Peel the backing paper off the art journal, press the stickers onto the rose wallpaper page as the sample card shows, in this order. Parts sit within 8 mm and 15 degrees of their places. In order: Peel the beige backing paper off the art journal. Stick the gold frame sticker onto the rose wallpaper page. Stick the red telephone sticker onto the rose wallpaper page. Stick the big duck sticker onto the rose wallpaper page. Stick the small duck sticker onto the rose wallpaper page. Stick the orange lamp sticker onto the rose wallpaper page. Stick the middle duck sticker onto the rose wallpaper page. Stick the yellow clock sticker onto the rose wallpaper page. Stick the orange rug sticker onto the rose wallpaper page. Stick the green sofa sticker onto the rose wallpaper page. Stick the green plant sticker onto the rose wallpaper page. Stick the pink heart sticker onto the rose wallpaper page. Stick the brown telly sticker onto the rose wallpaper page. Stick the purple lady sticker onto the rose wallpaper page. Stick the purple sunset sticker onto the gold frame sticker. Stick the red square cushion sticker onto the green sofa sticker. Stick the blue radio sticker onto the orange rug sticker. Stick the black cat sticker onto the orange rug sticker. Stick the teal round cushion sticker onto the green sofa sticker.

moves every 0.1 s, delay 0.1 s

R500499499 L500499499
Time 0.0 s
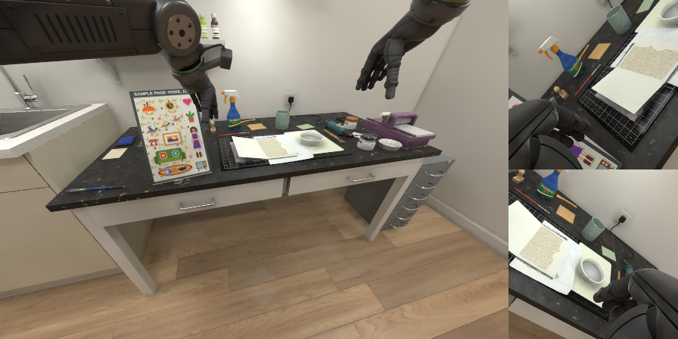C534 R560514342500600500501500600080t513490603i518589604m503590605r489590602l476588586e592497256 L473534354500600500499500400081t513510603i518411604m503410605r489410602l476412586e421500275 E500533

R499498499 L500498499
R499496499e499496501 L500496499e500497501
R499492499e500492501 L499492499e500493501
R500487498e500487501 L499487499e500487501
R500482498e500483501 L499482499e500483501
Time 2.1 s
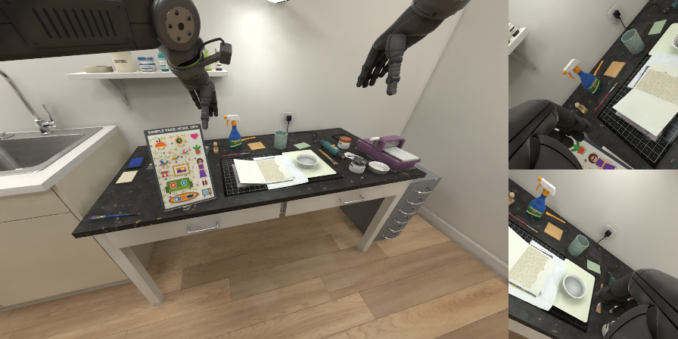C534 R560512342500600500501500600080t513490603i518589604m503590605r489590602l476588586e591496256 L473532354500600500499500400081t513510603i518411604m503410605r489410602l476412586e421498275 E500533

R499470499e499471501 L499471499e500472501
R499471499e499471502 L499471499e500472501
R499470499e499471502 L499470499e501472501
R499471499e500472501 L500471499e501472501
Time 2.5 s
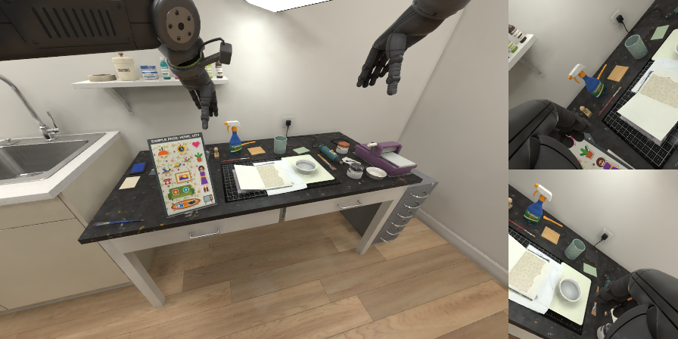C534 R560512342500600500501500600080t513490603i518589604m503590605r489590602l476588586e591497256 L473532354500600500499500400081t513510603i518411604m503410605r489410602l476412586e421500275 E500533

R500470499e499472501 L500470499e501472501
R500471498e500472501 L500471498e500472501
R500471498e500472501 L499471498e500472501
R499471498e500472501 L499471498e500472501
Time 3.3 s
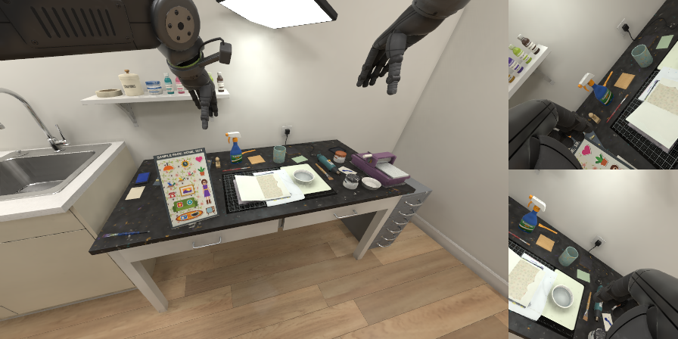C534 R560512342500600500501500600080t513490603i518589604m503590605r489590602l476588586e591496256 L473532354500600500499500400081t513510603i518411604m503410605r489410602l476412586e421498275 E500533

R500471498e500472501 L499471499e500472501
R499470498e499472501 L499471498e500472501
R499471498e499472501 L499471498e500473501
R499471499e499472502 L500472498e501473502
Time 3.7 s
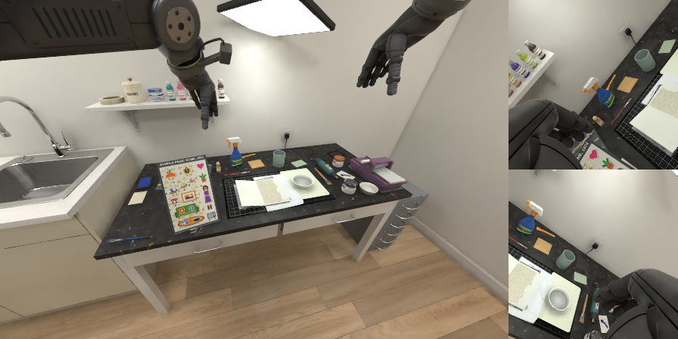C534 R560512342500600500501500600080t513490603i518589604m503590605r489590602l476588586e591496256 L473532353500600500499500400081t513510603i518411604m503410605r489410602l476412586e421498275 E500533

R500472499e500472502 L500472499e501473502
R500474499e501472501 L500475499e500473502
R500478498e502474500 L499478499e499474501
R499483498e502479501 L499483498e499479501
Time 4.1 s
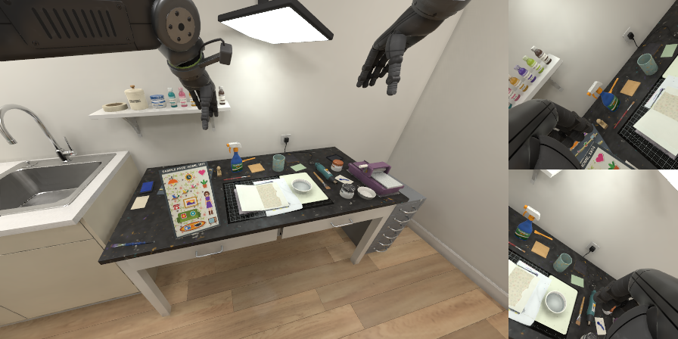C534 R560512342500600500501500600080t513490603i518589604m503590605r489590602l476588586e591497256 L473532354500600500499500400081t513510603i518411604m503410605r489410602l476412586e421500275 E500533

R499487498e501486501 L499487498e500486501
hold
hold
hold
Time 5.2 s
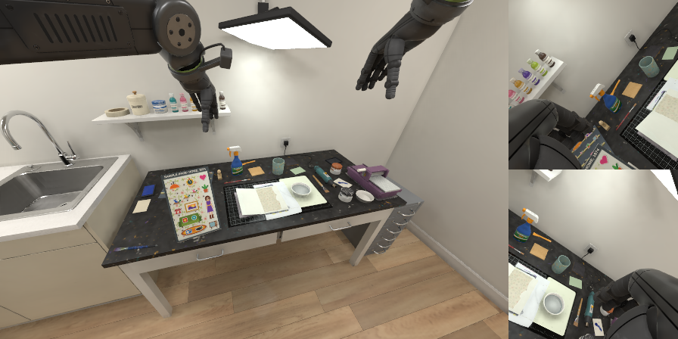C534 R560514342500600500501500600080t513490603i518589604m503590605r489590602l476588586e592497255 L473533353500600500499500400081t513510603i518411604m503410605r489410602l476412586e421500275 E500533

Ri496500500m501451470r501448478l504459500
Ri497500500m502463462r502453460l506447479
Rm502483470r501474458l504463462
Rm501496487r501493477l501486466
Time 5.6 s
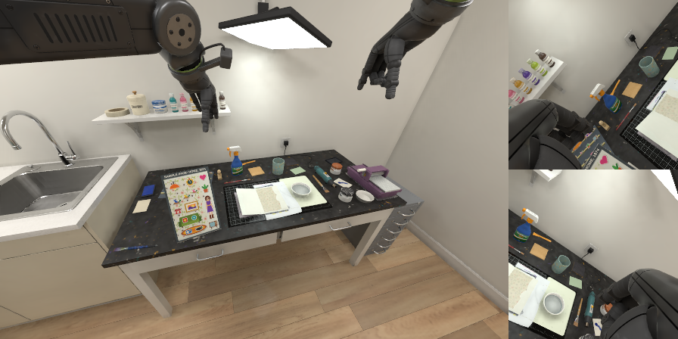C534 R560514342500600500501500600063t513490603i514589604m504541579r491540582l481547586e592497255 L473533353500600500499500400081t513510603i518411604m503410605r489410602l476412586e421500275 E500533

Rm500498494r500499493l501499484
Rm500499496r500500498l501500496
R501502498t500505501i500496501r500501496l501500497 L499500498t500495501i500505501m500505500r500505500l500503502
R502506497500499500500t500510501i499490501 L497502498t500490501i500510501m500511500r500511500l500508504
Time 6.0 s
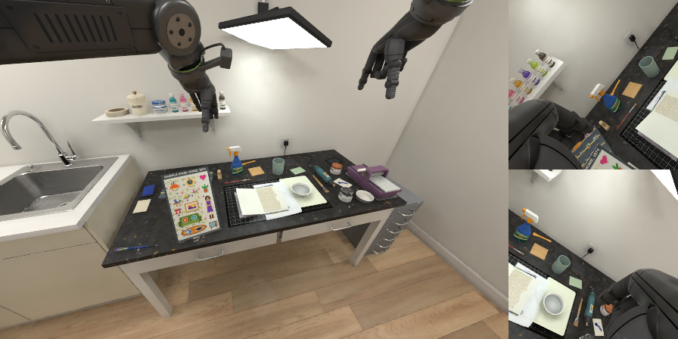C534 R560514342500600500501500600060t513490603i513589604m505536563r491533559l482532553e592497255 L473533353500600500499500400081t513510603i518411604m503411605r489410602l476412586e421500275 E500533

R506515495500497500500t500512501i500488501 L495505497t500489501i500513501m500512500r500512500l500509504
R510526492501494500500t500513500i500487500l500500499 L492509496t500488500i500512500m500512500r500512500l501509504
R515539490501492500500t500512500i500488500 L489514495t500496500i500501500m500501500r500506500
R520551487501490501500t500505500i500494500 L486518494t501481499i500508500m500505500r500506500l500506502
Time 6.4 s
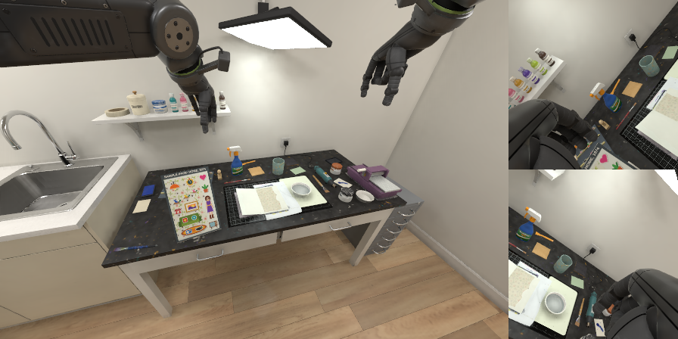C534 R562519341500600500498500600038t513504605i513574605m505536562r491534555l482533550e598500253 L472535353500600500499500400059t513497605i518426606m503425605r490425602l477422591e418500274 E500533

R523559485501488501500t501520498i501481498m500500498r500500498l500500499 L484521493t500497500i500503500m500504500r500503500l500504501
R525563483500487501500t500501500i500498500m500501500r500500501l500501500 L482524493t500498500e478512499
R525565483500486501500t501518497i502483497m500500499r500500499l500500499 L481525492m500503500r500501500e476515500
R525566483500486501500t499494501i499508501m500500501r500500501l500500501 L479526492
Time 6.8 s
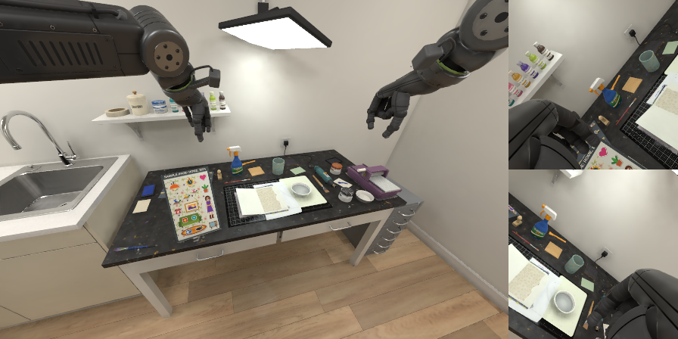C534 R570538337499600501485498599021t513516604i513562605m505537562r492534555l482533550e612513248 L466542351500600500499500400049t513491605i518429606m503428605r490428602l477427592e411504274 E500533

R524567483501486501500 L479526492
R524567483501487501500t499490501 L479526492
R524567483501487501500 L480525492e477518499
R525566483500487500500 L479525492e477520499
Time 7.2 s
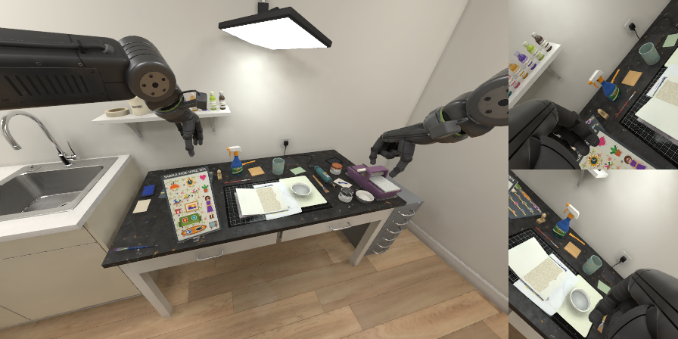C534 R577557332498600502472497596026t512513605i513567606m505536562r492534555l482533550e621526244 L461550350500600500499500400049t513491605i518429606m503429605r490429602l477427592e406507273 E500533

R525566483500486500500 L479526493
R525566483501486500500 L479526493
R524567483501487500500 L479526493
R525567483501487500500 L480526492e479522497
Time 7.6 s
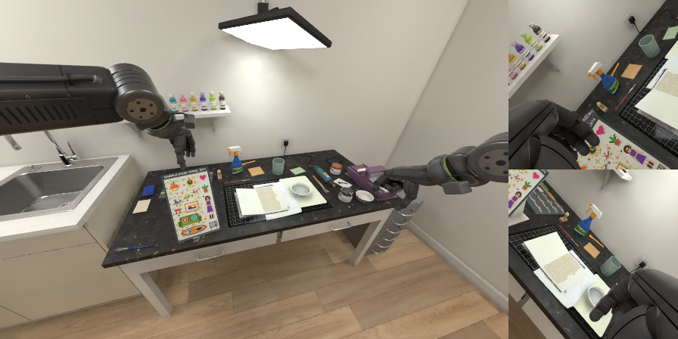C534 R587581327497600503456496590028t512511605i512568606m505536562r492534556l482533550e629554237 L454559348500600500499500400049t513491605i518429606m503430605r490429602l477427592e397514271 E500533

R525567483500487500500 L480526492e479525497
R525567483500487500500e494555480 L480525492
R518567484501486500500e493541482 L481523493
R505566486501484500500e493530487 L483520494e485521496
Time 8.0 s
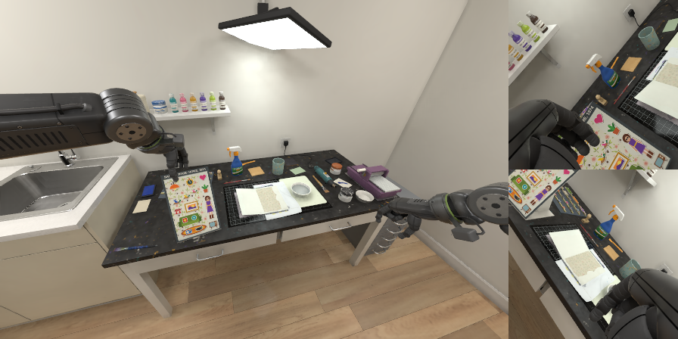C534 R594599323496600503446495584028t512511605i512568606m505536562r492534556l482533550e628571232 L448566346500600500499500400049t513491605i518429606m503430605r490429602l477427592e392520271 E500533

R488563488501483500500e495518496 L486516495e487520498
R468556492501484500500 L489512496e490517499
R453548496501485501500 L493508497
R443541499501486501500e493520521
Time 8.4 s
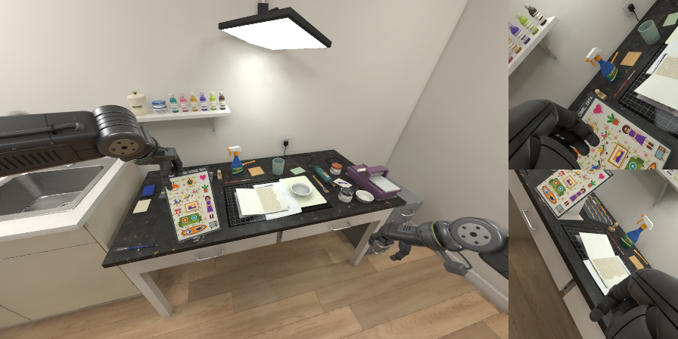C534 R591622319495600503430494571029t512511605i512568606m505536562r492534556l482533550e626579231 L444573345500600500499500400049t513491605i518429606m503430605r490429602l477427592e387527269 E500533

R437535500501486501500e486536524 L498502498
R433532501501486501500
R431530502502486501500
R431529503502486501500
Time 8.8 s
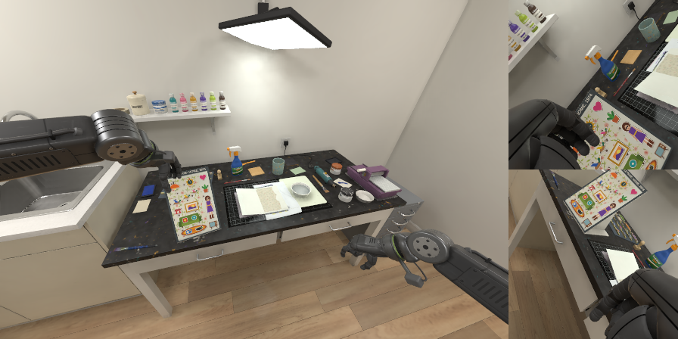C534 R574633319494600503421493561029t512511605i512568606m505536562r492534556l482533550e623587236 L443573344500600500499500400049t513491605i518429606m503430605r490429602l477427592e386527269 E500533

R431529503502487501500
R431528503502487501500
R433528503502487501500
R437526502502488501500
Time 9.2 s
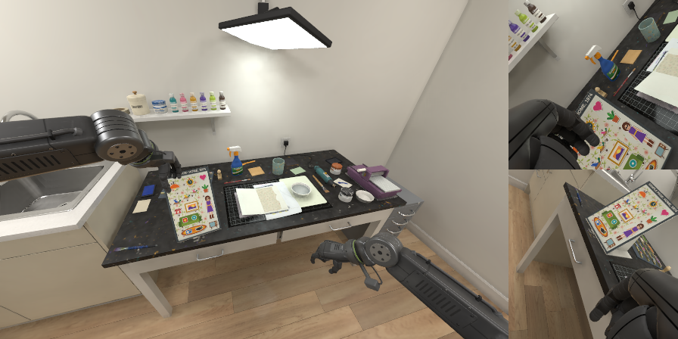C534 R553643321492600503413492549029t512511605i512568606m505536562r492534556l482533550e613603245 L443573344500600500499500400049t513491605i518429606m503430605r490429602l477427592e387527269 E500533

R444524501501489501500
R453520501501491500500
R463515501501493500500
R473511500501495500500
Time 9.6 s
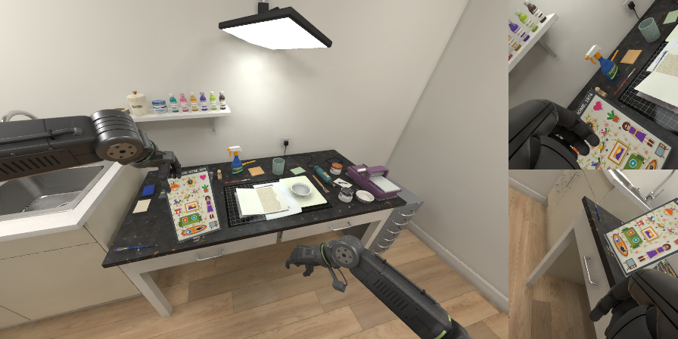C534 R533652322491600503407491536029t512511605i512568606m505536562r492534556l482533550e600614254 L443573344500600500499500400049t513491605i518429606m503430605r490429602l477427592e387527269 E500533

R483507500
R491504499500498501500
hold
hold
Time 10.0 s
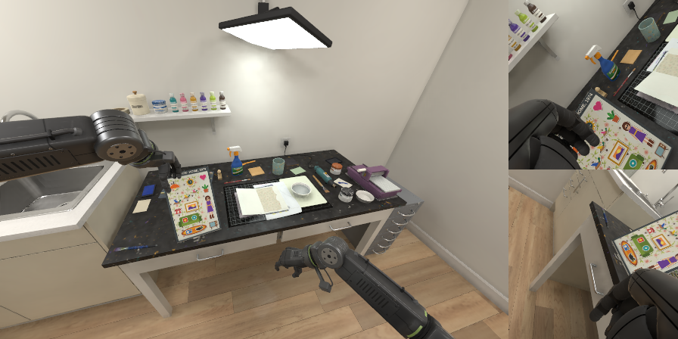C534 R527655322491600503406490533029t512511605i512568606m505536562r492534556l482533550e597615255 L443573344500600500499500400049t513491605i518429606m503430605r490429602l477427592e387527269 E500533

R500499499
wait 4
L500499498
R501499498
hold
L501499498
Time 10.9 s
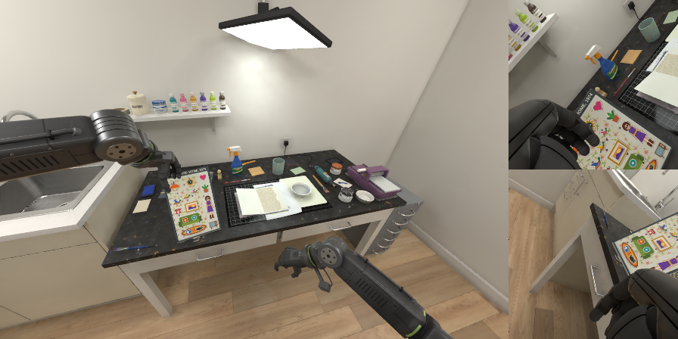C534 R527654322490600503406490533029t512511605i512568606m505536562r492534556l482533550e597615255 L443573344500600500499500400049t513491605i518429606m503430605r490429602l477427592e387527269 E500533

hold
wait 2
B501501499
B506503497
B513506493
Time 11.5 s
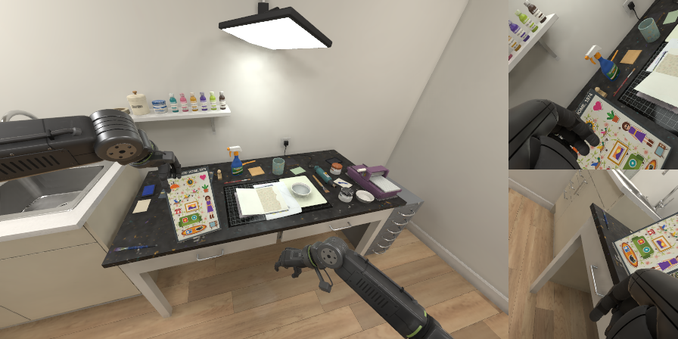C534 R527654322490599503406490533029t512511605i512568606m505536562r492534556l482533550e597615255 L443573344500600500499500400049t513491605i518429606m503430605r490429602l477427592e387527269 E500533

B520509489
B527512485
B534516482
B540518478
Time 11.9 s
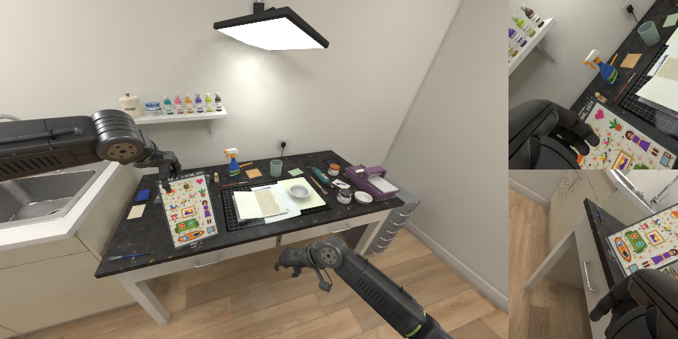C534 R527654322490599503406490533029t512511605i512568606m505536562r492534556l482533550e597615256 L443573344500600500499500400049t513491605i518429606m503430605r490429602l477427592e387527270 E500533

B545520475
B550522473
B554524471
B557526469
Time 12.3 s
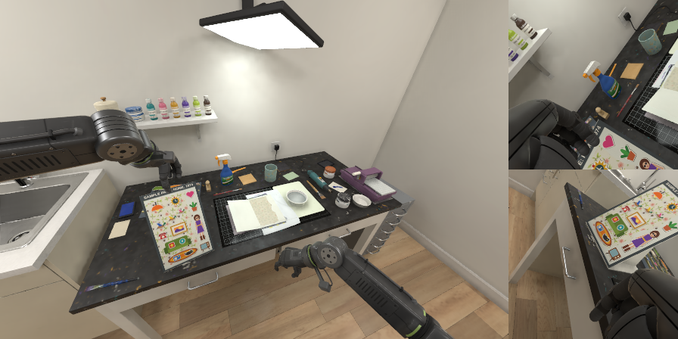C534 R527654322490599503406490533029t512511605i512568606m505536562r492534556l482533550e596615258 L443573344500600500499500400049t513491605i518429606m503430605r490429602l477427592e386527274 E500533

B559527468
B560527467
B560526467
B560526467
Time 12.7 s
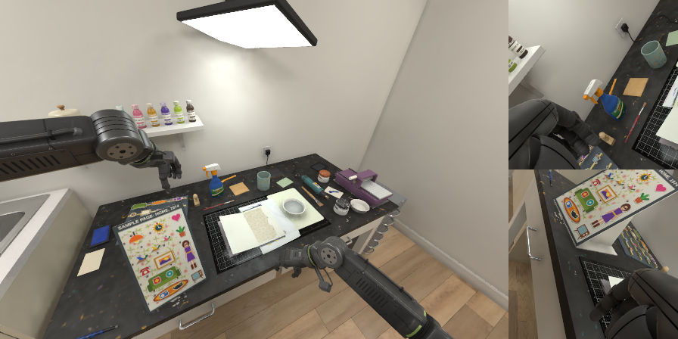C534 R527654322491600503406490533029t512511605i512568606m505536562r492534556l482533550e598615255 L443573344500600500499500400049t513491605i518429606m503430605r490429602l477427592e387527269 E500533

B559526468
B557525469
B554524471
B549522473
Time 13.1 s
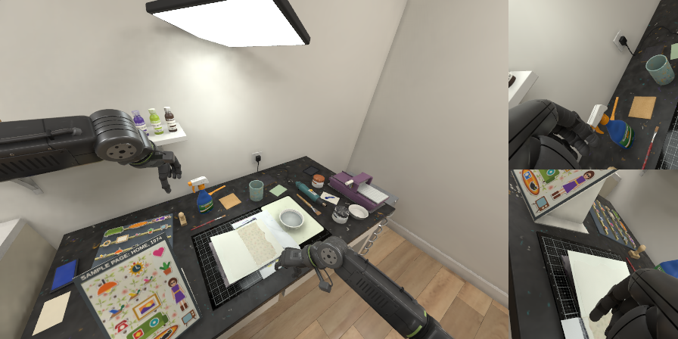C534 R527654322491600503406490533029t512511605i512568606m505536562r492534556l482533550e598615255 L443573344500600500499500400049t513491605i518429606m503430605r490429602l477427592e387527268 E500533

B544520476
R501499498 B539518479
B533516482
B527512485
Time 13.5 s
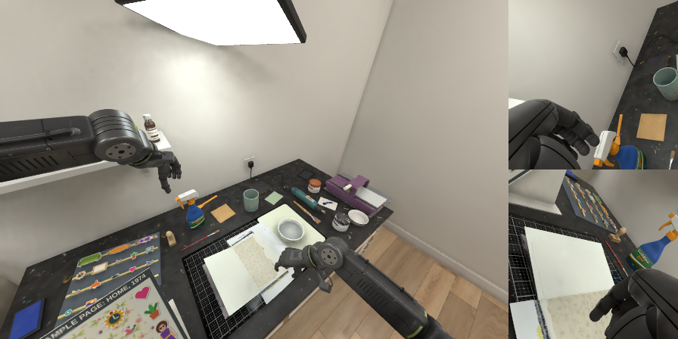C534 R527654321491600503406490533029t512511605i512568606m505536562r492534556l482533550e597615255 L443573343500600500499500400049t513491605i518429606m503430605r490429602l477427592e386527270 E500533

B520509489
B513506493
hold
hold
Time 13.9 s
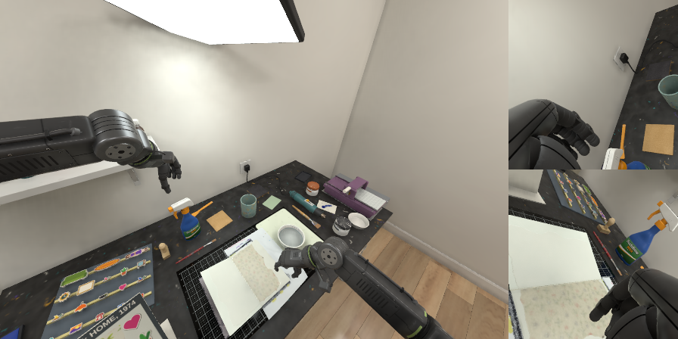C534 R527654321491600503406490533029t512511605i512568606m505536562r492534556l482533550e598615254 L443573343500600500499500400049t513491605i518429606m503430605r490429602l477427592e387527267 E500533

L501498497
hold
hold
hold
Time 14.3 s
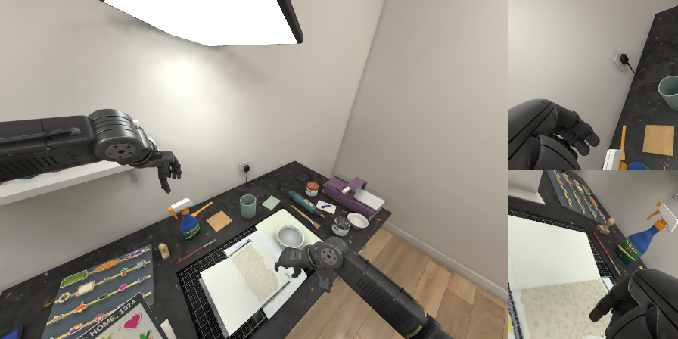C534 R527654322490599503406490533029t512511605i512568606m505536562r492534556l482533550e597615256 L443573344500600500499500400049t513491605i518429606m503430605r490429602l477427592e386527269 E500533

hold
hold
hold
E507505
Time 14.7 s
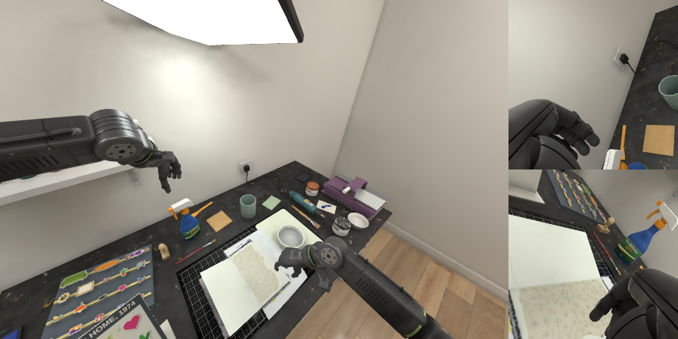C534 R527654322490600503406490533029t512511605i512568606m505536562r492534556l482533550e597615255 L443573344500600500499500400049t513491605i518429606m503430605r490429602l477427592e387527268 E500533

E530520
E562541
E590560
E601568
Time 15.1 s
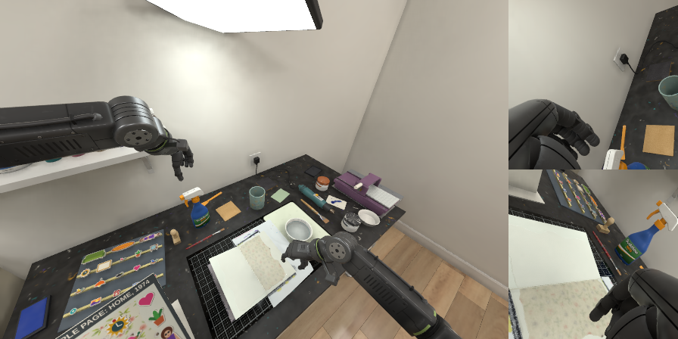C540 R541652317491600504412490547029t512511605i512568606m505536562r492534556l482533550e600613241 L461571352500600500484500401049t513491605i518429606m503430605r490429602l477427592e394525286 E509539

E592562
E563543
hold
hold
